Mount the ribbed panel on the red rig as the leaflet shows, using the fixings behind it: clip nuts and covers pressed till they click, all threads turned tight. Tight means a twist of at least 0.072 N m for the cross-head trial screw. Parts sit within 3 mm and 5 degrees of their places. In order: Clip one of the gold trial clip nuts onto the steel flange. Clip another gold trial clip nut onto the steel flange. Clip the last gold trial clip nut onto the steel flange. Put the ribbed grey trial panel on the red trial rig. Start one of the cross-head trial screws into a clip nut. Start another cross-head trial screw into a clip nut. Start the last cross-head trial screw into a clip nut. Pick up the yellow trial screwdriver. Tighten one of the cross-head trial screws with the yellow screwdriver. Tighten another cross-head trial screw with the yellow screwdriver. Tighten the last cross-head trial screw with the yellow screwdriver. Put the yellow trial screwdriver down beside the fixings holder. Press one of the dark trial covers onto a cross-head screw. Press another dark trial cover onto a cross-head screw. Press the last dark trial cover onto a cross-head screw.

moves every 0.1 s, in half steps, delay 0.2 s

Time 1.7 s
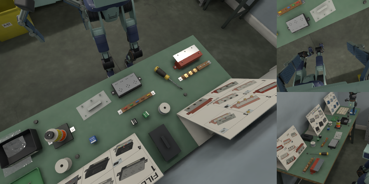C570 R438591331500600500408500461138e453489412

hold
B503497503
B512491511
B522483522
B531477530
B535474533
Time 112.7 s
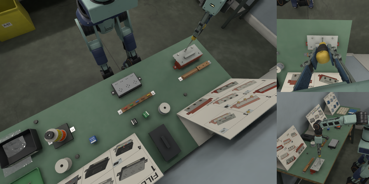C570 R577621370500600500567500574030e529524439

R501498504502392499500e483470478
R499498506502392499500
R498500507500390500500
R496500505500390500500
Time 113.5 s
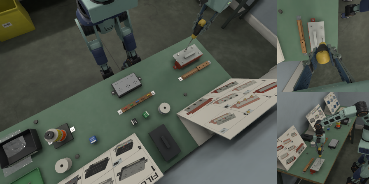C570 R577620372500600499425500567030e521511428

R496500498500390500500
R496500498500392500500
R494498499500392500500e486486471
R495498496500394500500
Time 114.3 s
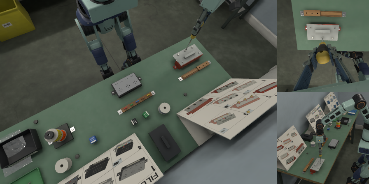C570 R575620372500600500440500420030e513503414

R502498496500392500500
R504500495501390502500
R504500495500392500500
R505500496500392500500
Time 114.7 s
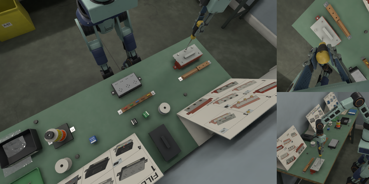C570 R575620371500600499510499400030e511502408

R504498499500390500500e495498476
R504498499500392500500
R506500501500390500500
R504500499500392500500
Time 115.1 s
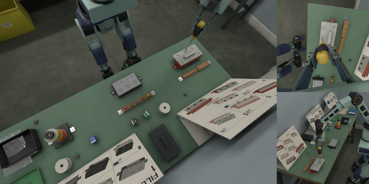C570 R576620370499600499585500448030e510501402

R506500501500392500500e496502478
R505500504500390500500
R504500505500398500500
R503500500500440500500
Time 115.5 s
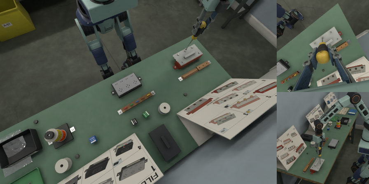C570 R577620370500600499596501529030e508501396

R502500499502480499500
R500500500500496500500
hold
hold
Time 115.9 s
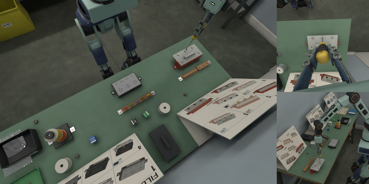C570 R577620370500600500571500570030e507502393

R500506500
R500514500500508500500
R499512498500546500500
R498504497500586500500
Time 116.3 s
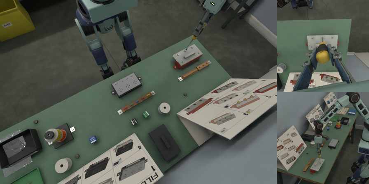C570 R577621370500600499571501571030e508502393

R496504498500606500500e509500528
R494504499500612500500
R494504502500612500500
R494504502500610500500
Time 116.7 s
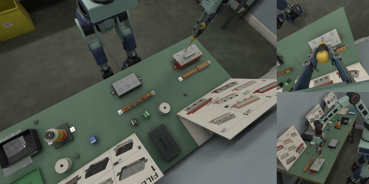C570 R577622369499600500597501524030e509502396

R495504504500610500500e510502533
R495504504500610500500
R496504505500614500500
R496504505500610500500
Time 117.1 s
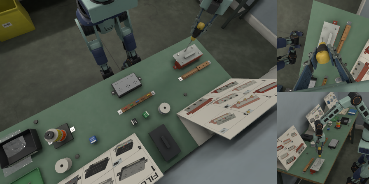C570 R575622370500600500583500444030e511502402

R499504506500612500500e514506535
R499504506500612500500
R500504507500610500500
R500504507500612500500
